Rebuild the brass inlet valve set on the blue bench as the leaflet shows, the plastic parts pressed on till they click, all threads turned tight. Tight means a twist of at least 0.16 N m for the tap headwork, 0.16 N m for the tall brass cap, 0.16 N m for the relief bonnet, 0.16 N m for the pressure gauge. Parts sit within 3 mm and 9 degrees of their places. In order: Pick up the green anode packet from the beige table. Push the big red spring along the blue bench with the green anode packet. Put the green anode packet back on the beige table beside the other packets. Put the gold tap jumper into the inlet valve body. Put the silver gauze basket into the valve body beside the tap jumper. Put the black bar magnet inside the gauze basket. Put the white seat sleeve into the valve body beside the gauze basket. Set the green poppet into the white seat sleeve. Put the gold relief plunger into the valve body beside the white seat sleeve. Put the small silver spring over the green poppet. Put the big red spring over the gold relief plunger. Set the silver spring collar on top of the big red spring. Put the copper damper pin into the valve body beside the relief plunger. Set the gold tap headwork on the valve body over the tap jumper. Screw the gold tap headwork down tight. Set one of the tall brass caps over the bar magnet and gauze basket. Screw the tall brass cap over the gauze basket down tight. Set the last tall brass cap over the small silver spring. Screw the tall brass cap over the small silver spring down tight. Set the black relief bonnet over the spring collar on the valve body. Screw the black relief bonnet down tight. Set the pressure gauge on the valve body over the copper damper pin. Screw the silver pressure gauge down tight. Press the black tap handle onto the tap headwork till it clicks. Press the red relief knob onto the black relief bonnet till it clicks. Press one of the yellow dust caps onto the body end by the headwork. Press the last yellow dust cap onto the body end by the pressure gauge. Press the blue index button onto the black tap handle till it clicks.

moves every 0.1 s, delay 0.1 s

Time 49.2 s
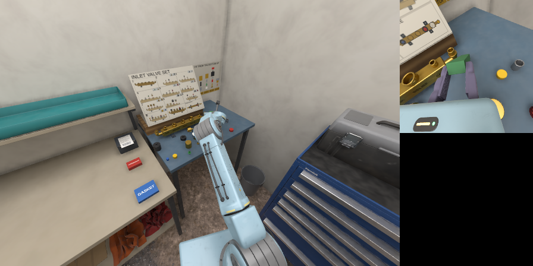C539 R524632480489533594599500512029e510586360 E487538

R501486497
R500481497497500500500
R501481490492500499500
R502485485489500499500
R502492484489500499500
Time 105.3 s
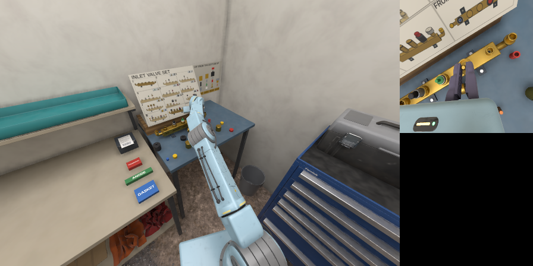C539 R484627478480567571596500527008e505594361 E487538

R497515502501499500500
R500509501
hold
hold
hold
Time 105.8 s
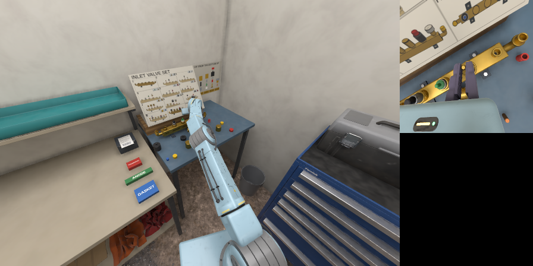C539 R481632479479567571596500528008e505599362 E487538

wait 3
R501503500
R501507500
R501509500
R500510500
R500510500
R500509500
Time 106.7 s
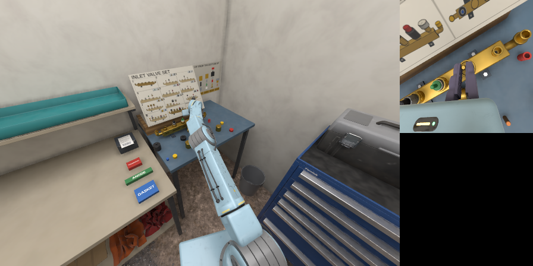C539 R482635479479567571596500528008e504599362 E487538

R500505499
hold
hold
R500501500
R500501500500500500510
R500501500500500500508
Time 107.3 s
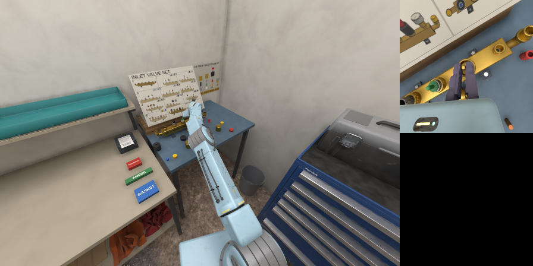C539 R482637479479567572596500528008e504599362 E487538

hold
hold
R500500500500500500503
R501500501
R502498501
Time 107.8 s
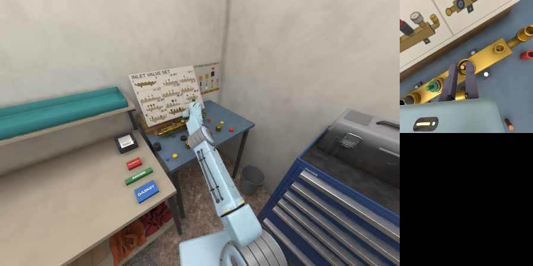C539 R482638479479567572596500528016e504599362 E487538

R502490499
R502483497499500500516
R505488489
R510500482499500500500
R509505477499500500500
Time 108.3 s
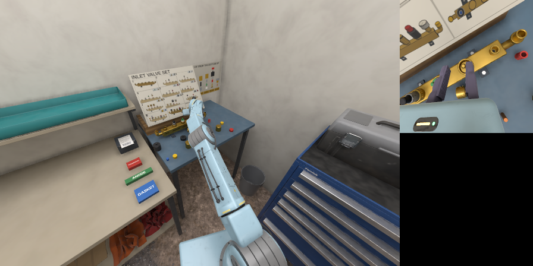C539 R484633477479567571596500528035e503594360 E487538

R512507475498500500500
R515509468498500499500
R518511461497500499500
R519512458497500499500
R521513456497500499500
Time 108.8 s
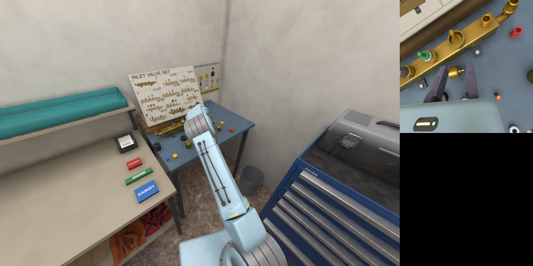C539 R491637462480569569596500528035e502573350 E487538

R522513455496501500500
R521513457496501500500e533470487
R517511464e533477490
R514509471498500499500e522484492
R512508475498500499500e503489491
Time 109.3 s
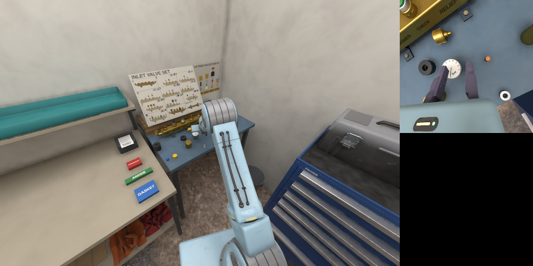C539 R501643439481573566596500528035e518555343 E487538

R512510472498500500500e489492488
R516511464497500500500e484491484
R517512463497500499500e485492486
R514513472
R509513484
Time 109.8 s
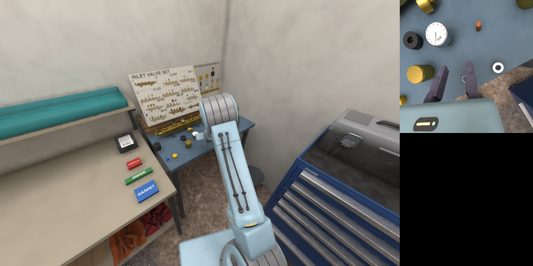C539 R509649422482576562596500528035e514550336 E487538

R503508493
R501502498
hold
hold
hold
hold
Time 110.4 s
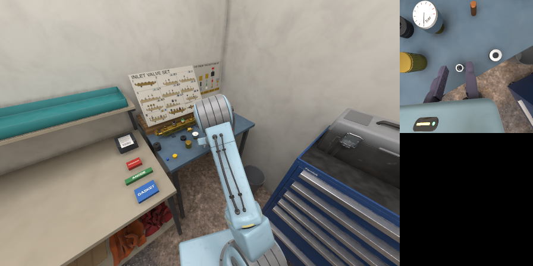C539 R512652418482576562596500528035e511551335 E487538

hold
R496506499500500500492
R493512499
R494515499
R498514499500500500494
R499509499
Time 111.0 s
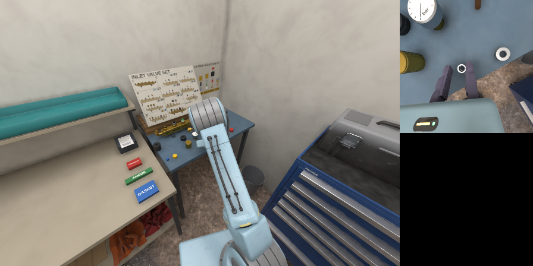C539 R510657417482576562596500528025e508553337 E487538

R498504500
R499500500
hold
R500500500500500500479
R500500500
